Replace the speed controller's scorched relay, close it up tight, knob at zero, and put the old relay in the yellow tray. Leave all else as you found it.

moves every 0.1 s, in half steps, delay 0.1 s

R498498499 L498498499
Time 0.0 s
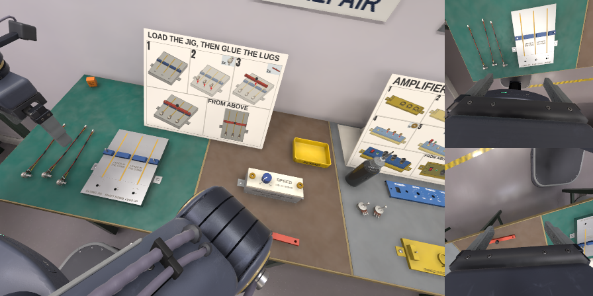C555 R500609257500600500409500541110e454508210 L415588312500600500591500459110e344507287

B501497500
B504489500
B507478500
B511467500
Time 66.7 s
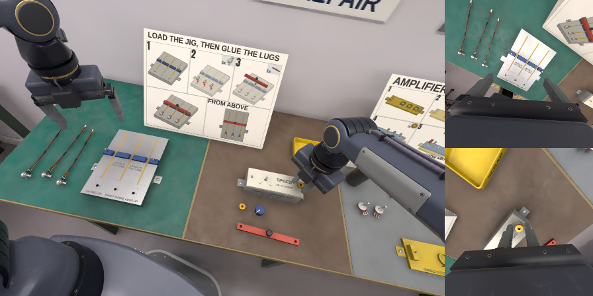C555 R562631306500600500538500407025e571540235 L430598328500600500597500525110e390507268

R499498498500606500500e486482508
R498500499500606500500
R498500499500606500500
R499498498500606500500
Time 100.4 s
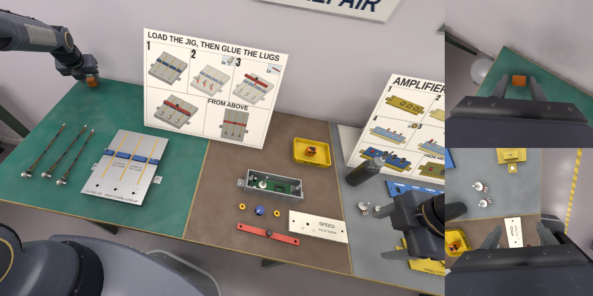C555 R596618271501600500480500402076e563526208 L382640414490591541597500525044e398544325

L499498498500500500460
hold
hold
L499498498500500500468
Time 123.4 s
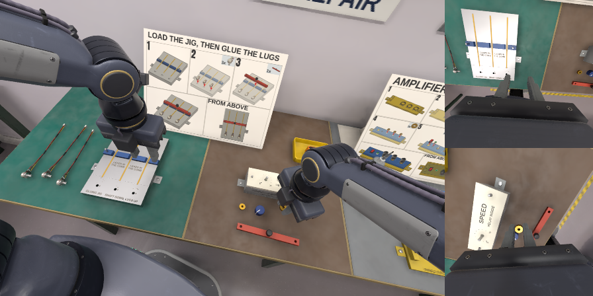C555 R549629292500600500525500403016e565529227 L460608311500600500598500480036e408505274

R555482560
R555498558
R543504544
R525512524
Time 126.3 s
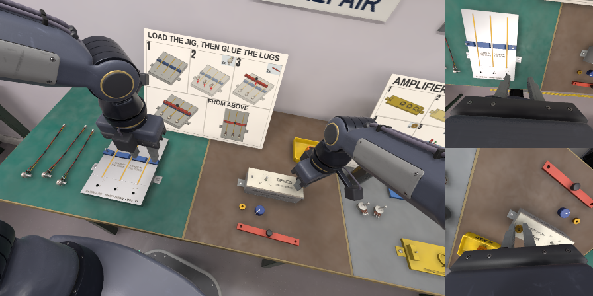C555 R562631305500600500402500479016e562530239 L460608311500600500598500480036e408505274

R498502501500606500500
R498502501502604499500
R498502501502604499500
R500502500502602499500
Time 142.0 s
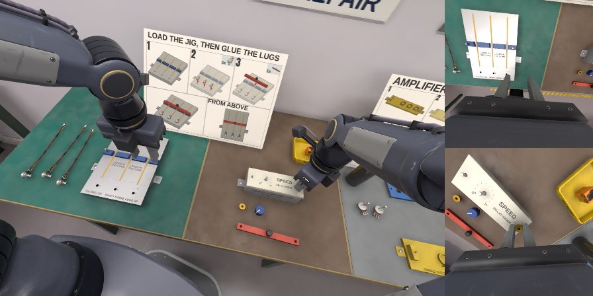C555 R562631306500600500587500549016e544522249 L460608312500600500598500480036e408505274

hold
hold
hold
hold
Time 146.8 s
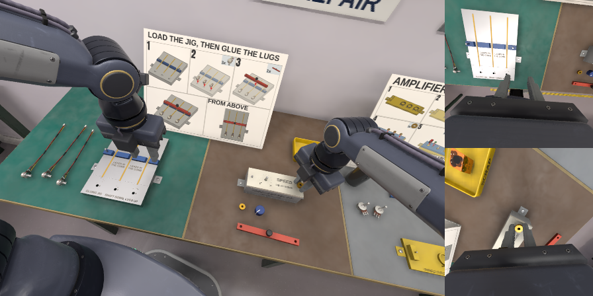C555 R562631306500600500519500402017e570538236 L460608312500600500598500480036e408505274

R499498498500612500500
R499498498499610498500
R499498498499610498500e482484511
R499498498500612500500
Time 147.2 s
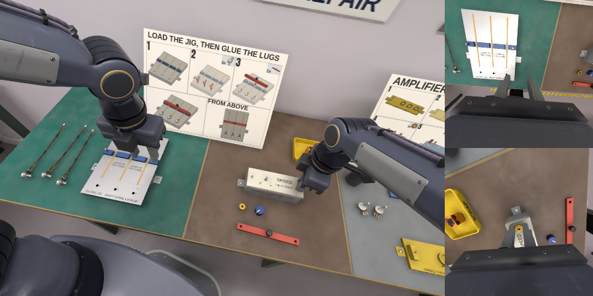C555 R562631306500600500441500419017e565534238 L460608312500600500598500480036e408505274

R499498498500612500500
R499498498499612498500
R499498498500610500500
R499498498500610500500
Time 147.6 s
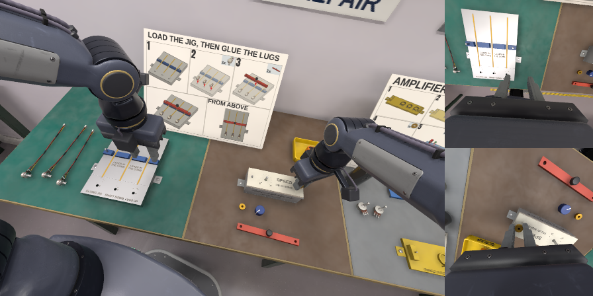C555 R562631306500600500401500487017e561530240 L460608312500600500598500480036e408505274

R499498498500612500500e482488511
R498498499500612500500
R498498499500612500500
R498498499500610500500
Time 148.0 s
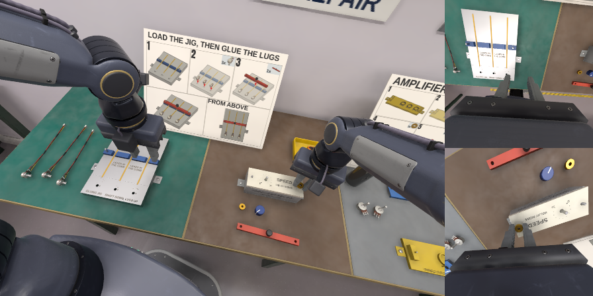C555 R562631306500600500423500564017e556527242 L460608312500600500598500480036e408505274

R498498499500610500500
R498498499500612500500e480492511
R498498499500614500500
R498498499500610500500
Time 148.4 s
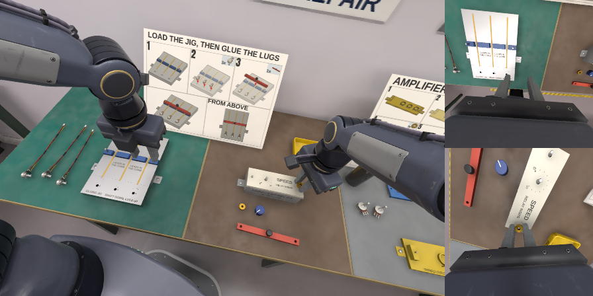C555 R562631306500600500495500600017e551524245 L460608312500600500598500480036e408505274

R498498499500610500500
R498498499500610500500
R498498499500612500500
R498498499500604500510
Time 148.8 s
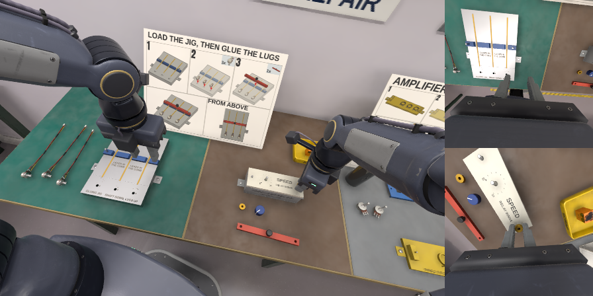C555 R562632306500600500569500572017e545522248 L460608312500600500598500480036e408505274

R498498499500564500508e490498509
R498498499500524500500
hold
hold
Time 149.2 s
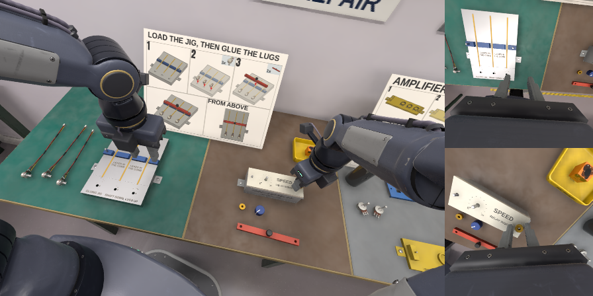C555 R562631306500600500592500540027e544521249 L460608312500600500598500480036e408505274

hold
hold
hold
R499498498500454500500
R499500498500408500500
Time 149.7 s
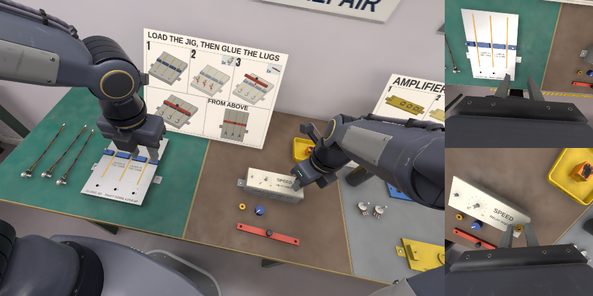C555 R562631306500600500590500543025e545522249 L460608312500600500598500480036e408505274

R499500498500390500500
R499498498500390500500
R499498498500390500500
R499498498500388500500e531514483
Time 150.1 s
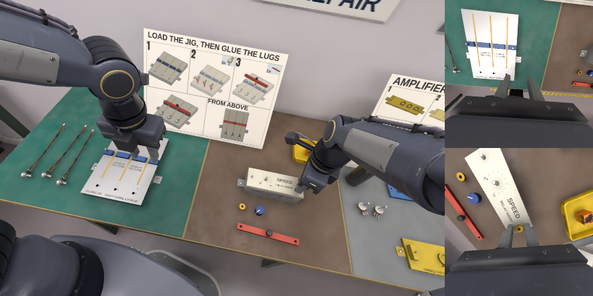C555 R562631306500600500532500595025e550523246 L460608312500600500598500480036e408505274

R498498499500390500500
R498498499500390500500
R498500499500390500500
R499500498500388500500
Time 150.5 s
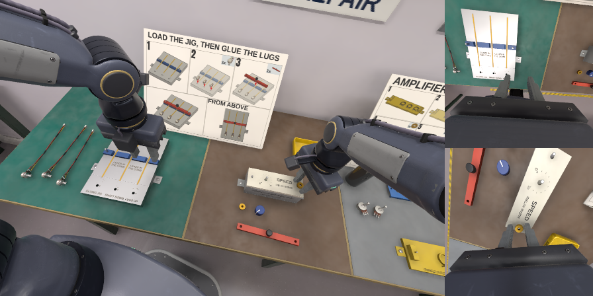C555 R562631306500600500453500588025e555526243 L460608312500600500598500480036e408505274

R499498498500388500500
R499498498500388500500e526518489
R498498501500390500500
R499500498500390500500
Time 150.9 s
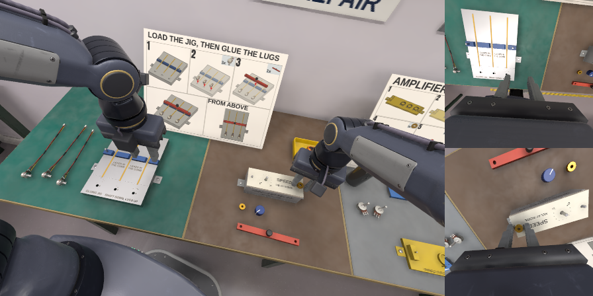C555 R562631306500600500403500526025e560529240 L460608312500600500598500480036e408505274

R498498499500388500500
R498498499500388500500
R498498501499390498500e525522491
R499500498499388498500
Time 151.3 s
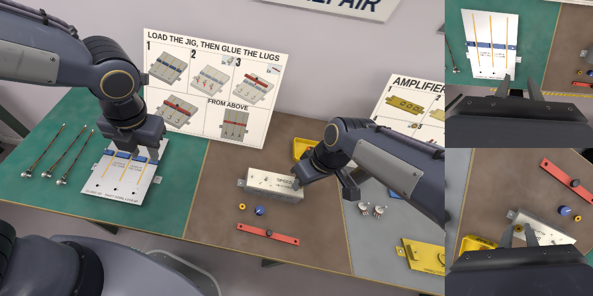C555 R562631306500600500415500448025e564533238 L460608312500600500598500480036e408505274

R499500498500386500500
R499498498500388500500
R499498498500388500500
R498498499500388500500
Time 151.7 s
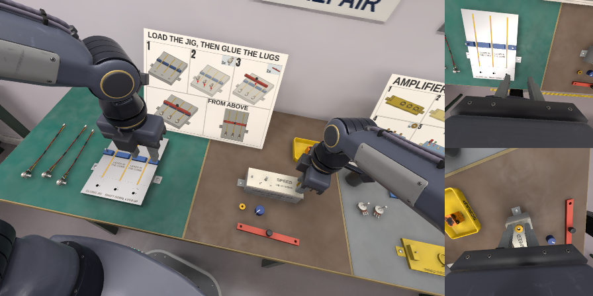C555 R562631306500600500481500402025e569537236 L460608312500600500598500480036e408505274

R498498499500390500500e521526492
R498498499500388500500
R499500498500390500500
R498498501500394500500
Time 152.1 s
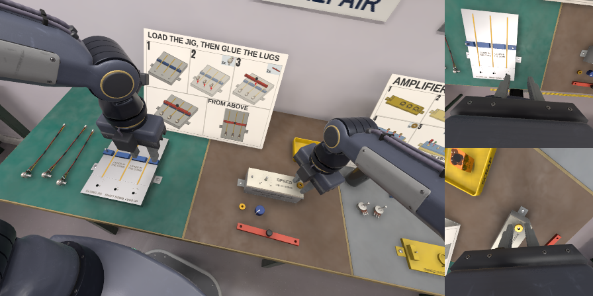C555 R562631306500600500558500419025e573542234 L460608312500600500598500480036e407505274

R498500499500432500500
R498498499
hold
R499498498500500500475
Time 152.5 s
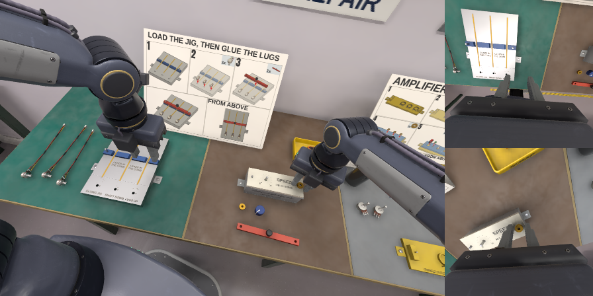C555 R562631306500600500585500448025e574543234 L460608312500600500598500480036e407505274

hold
hold
hold
hold
hold
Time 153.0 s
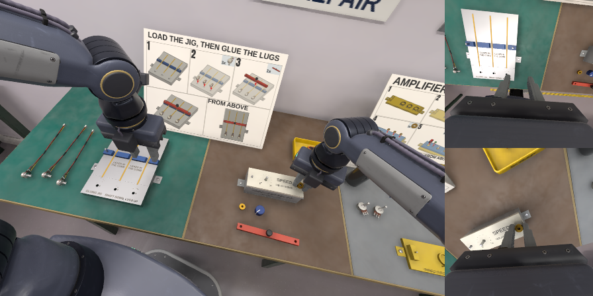C555 R562631306500600500586500448017e574543234 L460608312500600500598500480036e408505274

R499498498499508498500
R499498498499544498500e497496503
R499498498500584500500
R499498498500604500500
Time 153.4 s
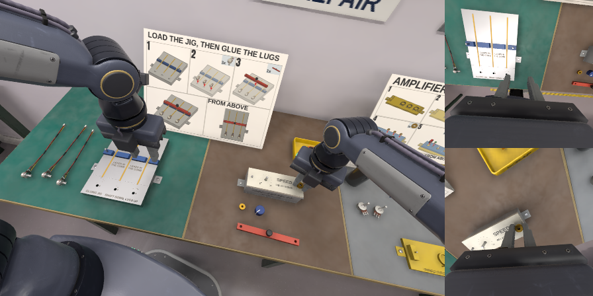C555 R562632306500600500572500431017e573542234 L460608312500600500598500480036e408505274

R499498498499606498500
R499498498499608498500
R499498498500608500500e486482508
R499498498500608500500
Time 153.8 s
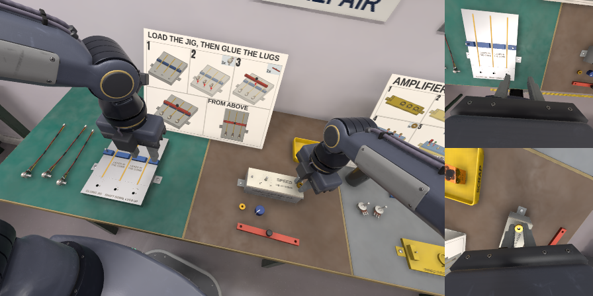C555 R562632306500600500503500400017e569537236 L460608312500600500598500480036e408505274

R499498498499608498500
R499498498499606498500
R499498498500610500500e482486511
R499498498500610500500
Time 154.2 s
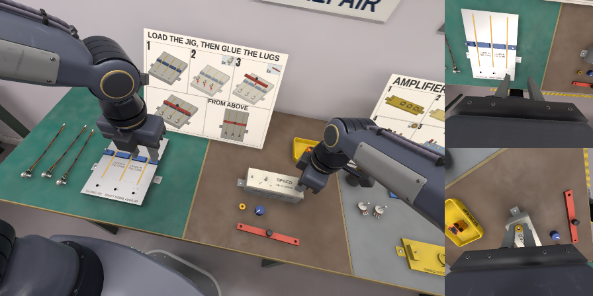C555 R562632306500600500431500428017e565533238 L460608312500600500598500480036e408505274

R499498498500608500500
R499498498500606500500
R499498498499608498500
R499498498500608500500e482488511
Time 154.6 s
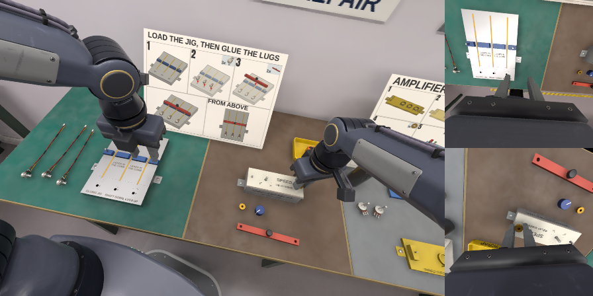C555 R562632306500600500400500499017e560529240 L460608312500600500598500480036e408505274

R498498499500606500500
R498498499500606500500
R498498499500608500500
R498498499500610500500
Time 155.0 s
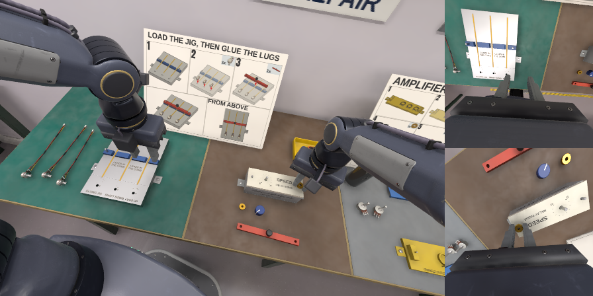C555 R562632306500600500421500562017e557527242 L460608312500600500598500480036e408505274

R498498499500608500500
R498498499500606500500e482492511
R498498499500604500500
R498498499500592500500
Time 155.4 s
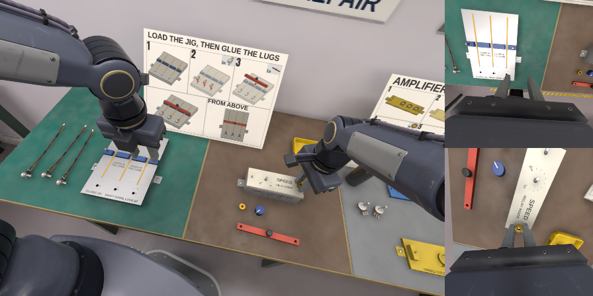C555 R562632306500600500499500600017e551524245 L460608312500600500598500480036e408505274

R498498499500576500500
R498498499500568500500
R498498499500568500500
R498498499500566500500
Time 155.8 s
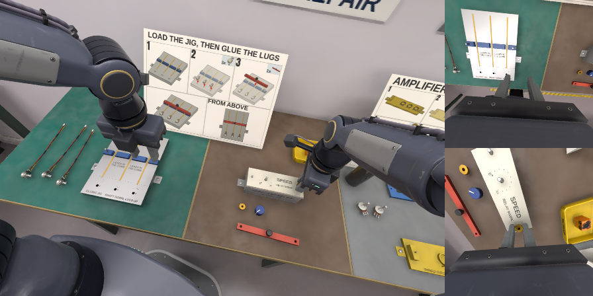C555 R562632306500600500552500585017e548523247 L460608312500600500598500480036e408505274

R499498498500566500500
R499498498500568500500
R499498498500564500500e489498507
R498498499500542500500
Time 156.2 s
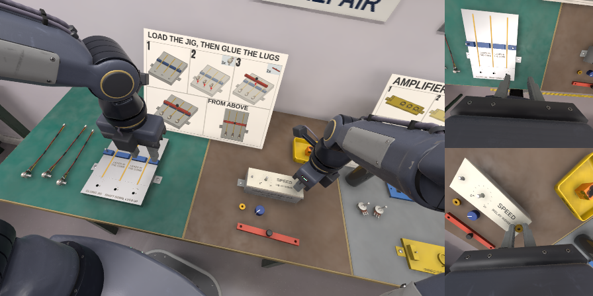C555 R562632306500600500583500557017e545522249 L460608312500600500598500480036e408505274

hold
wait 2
R499498498500500500513
hold
hold
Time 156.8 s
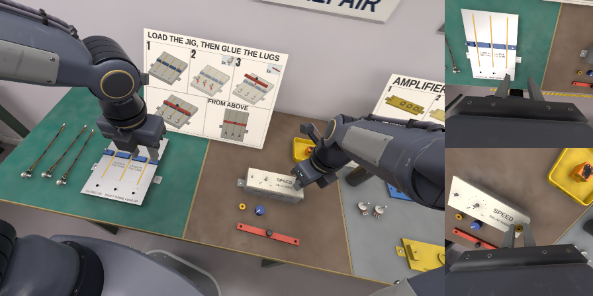C555 R562632306500600500591500541017e544522249 L460608312500600500598500480036e407505274

hold
hold
hold
R498492499
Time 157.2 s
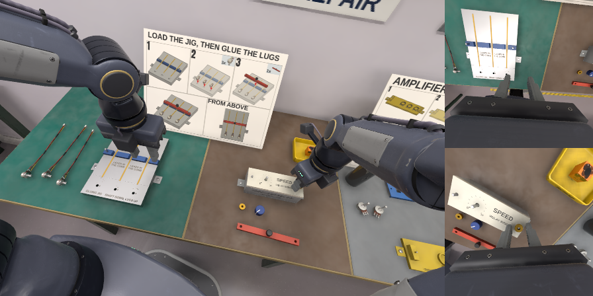C555 R562632306500600500591500540030e544522249 L460608312500600500598500480036e407505274

R498482499500494500500
R493472498500474500500
R486468495500446500503
R475476490500422500500
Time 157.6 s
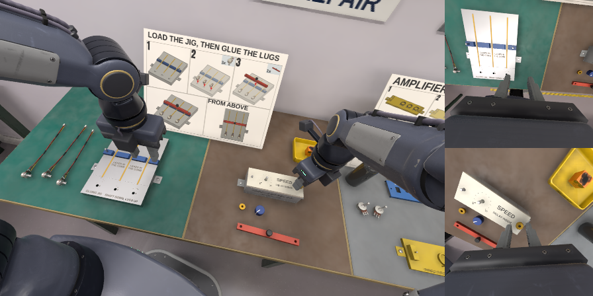C555 R561627305500600500581500558030e544520246 L460608312500600500598500480036e408505274

R459486486500412500500
R448494485500408500500
R444498484500406500500
R443500482500406500500e508496483
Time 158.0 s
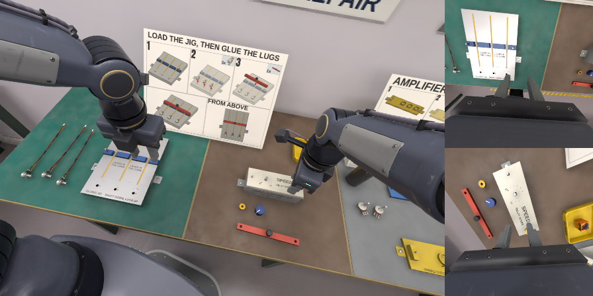C555 R551625303500600500527500596033e544518241 L460608312500600500598500480036e408505274

R443498482500406500500
R443498482500406500500
R443500482500406500500
R444500484500406500500
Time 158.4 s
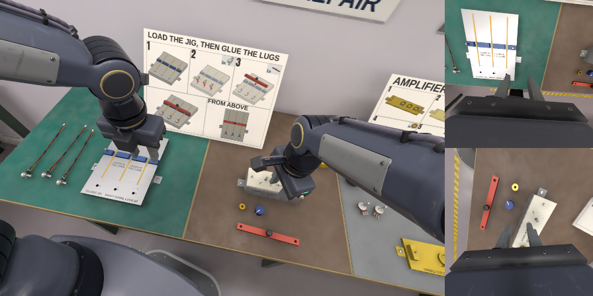C555 R539625299501600500459500591033e545517238 L460608312500600500598500480036e408505274

R444500484498406501500
R446502483498406501500
R452506484500406500500
R459514486501406502500e517514508
